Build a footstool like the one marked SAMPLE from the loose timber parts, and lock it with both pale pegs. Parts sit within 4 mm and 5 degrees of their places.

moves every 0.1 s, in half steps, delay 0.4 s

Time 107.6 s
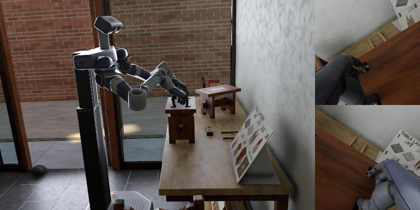C515 R527627696500599514600501491032t515516624i515583625m506545563r490542556l478541551e468592621 L532627743498599486400499508033t515483624i516417625m507455562r490457556l478458551e486606823

R496512500 L496512500
R497512499 L496512500
R498510501 L496512500
R498506501
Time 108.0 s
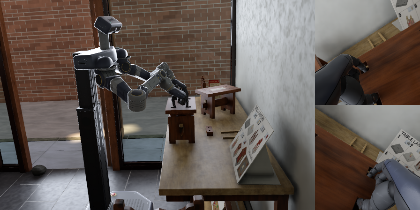C515 R527628696501599514600500491032t515516624i515583625m506545563r490542556l478541551e467593620 L532628743499599486400500508033t515483624i516417625m507455562r490457556l478458551e485607823

L498498501
hold
hold
R497496499t502534490i504462490r500501500 L497498499500500500500t503466490i503538490
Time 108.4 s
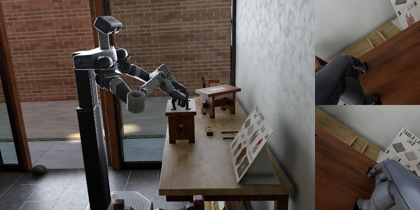C515 R527632696501599514600500492032t515516624i515583625m506545563r490542556l478541551e466595620 L531632743498599486400500508033t515484624i516417625m507455562r490457556l478458551e484609824

Rt500512498i501486499 L497496499t501488498i501514499
R497492499t500499500i500501500r500499500 L496492500t500501500i500499500
R497488499t500499500i500503500r500499500 L497488502t500501500i501497500
R496482498t500498500i500504500 L499482505t500502500i500496500
R493484492t500491500i500507500m500499503r500499502l500499501 L497484511t500510499i500492500m500501503r500502502l500501502
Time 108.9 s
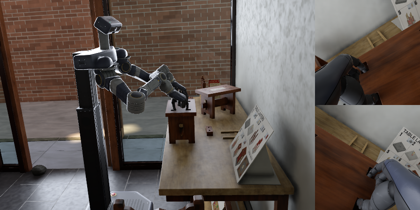C515 R527632696501599514600500491033t515515624i515583625m506545563r490543556l478541551e466595620 L532632743498599486400499508034t515485624i515417625m507455562r490457556l478458551e484609823

R495492480t500485500i500512500m500499507r500498503l501497503e487490486 L500492521t500515499i499488500m500502507r500501504l500501503e491492517
R496500470t500489500i500507500m500498507r500499506l501499505 L503500529t500511500i499493500m500502507r500503504l501502505
R495510475t500495500i500501500m500500506r500500504l501499503 L501508525i500499500m500500506r500501505l501501503
R495516487i500497500m500500505r500500502l500500502 L497516515t500500501i500504500m500499505r500500504
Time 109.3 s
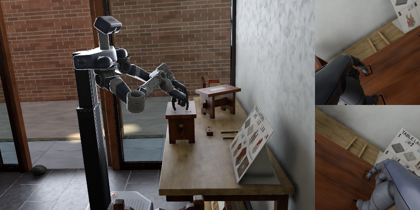C515 R527629695501599514600500491040t515511624i515588625m506544563r490541557l478541551e466594620 L531629744498599486400500508041t515489624i516412625m507455563r490457556l478458552e484608824

R497516495r500500502l500500502 L497518506t500499500r500500504l500500502
R499514498 L498514504r500500502
R499508498r500500502 L498508501m500500501r500500502
Rt500501500r500500502l500500502 Lr500500502l500500501
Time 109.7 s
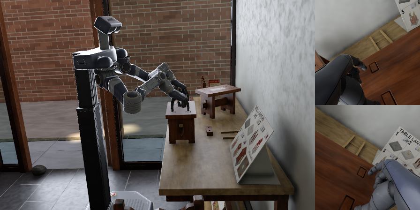C515 R526631690501599514600500492053t515501624i515594625m506543572r490540562l479539556e461595617 L532631749498599486400500508054t515500624i515406625m507457572r490459562l478460556e480609828

Rr500500502
Rt499501500 Ll501500501
R498502501t499497500i500504500l501500501 L500502500t500503500i500496500
R498482501t499493500i500508500 L498482501t500508501i500492500l501501501
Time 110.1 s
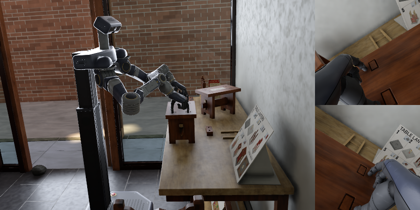C515 R526632689501599514600500491052t516500624i515593625m506543574r490540565l478539558e461595617 L532632749499599486400500508052t515499624i515408625m507456574r490460566l478460558e479610828

R493458500t499492500 L494460501i500491499
R474438495t500497500i500502500e500464488 L476438510t500503500i500497500e514468508
R454426488i500499500 L458426522i500501500e508462518
R442424483 L445424530t500499500e502466520
R440432484 L444432528e501470518
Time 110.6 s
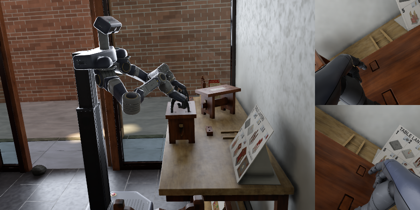C515 R526628689501599514600500491063t515494624i515601625m506543574r490540566l479539560e461594616 L532628750498599486400499508064t515506625i515400625m507456574r490460566l479461559e481608828

R454450488 L458448522500500500500e501472513
R469468490 L471466514e500470516
R485482495 L485484506e500476512
L495496503e499490503
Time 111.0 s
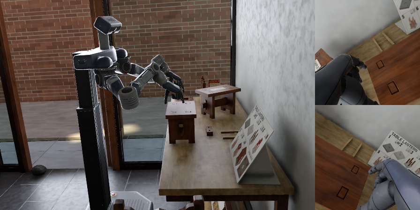C515 R515612686502599514600499491062t515494624i515599625m506543574r490540566l479539560e457585612 L521612755499599486400500508062t515506625i515401625m507456574r490460566l479461559e482600832

Le501498497
hold
hold
hold
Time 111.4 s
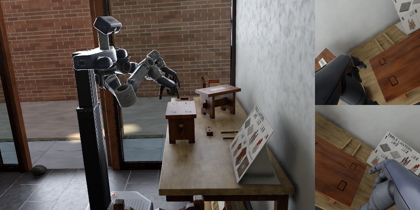C515 R511608685501599514600500492062t515494624i515600625m506543574r490540566l479539560e456583611 L518608757499599486400500508062t515506625i515401625m507456574r490460566l479461559e481596834

hold
L498498501
hold
hold
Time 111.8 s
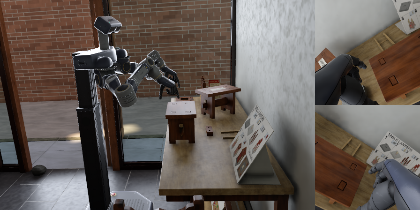C515 R511608685501599514600500492062t515494624i515600625m506543574r490540566l479539560e456583611 L518608757499599486400500508062t515506625i515401625m507456574r490460566l479461559e482596834

hold
hold
hold
hold
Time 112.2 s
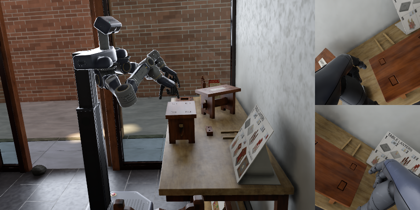C515 R511608685501599514600500492062t515494624i515600625m506543574r490540566l479539560e456583611 L518608757499599486400500508062t515506625i515401625m507456574r490460566l479461559e481596834

done
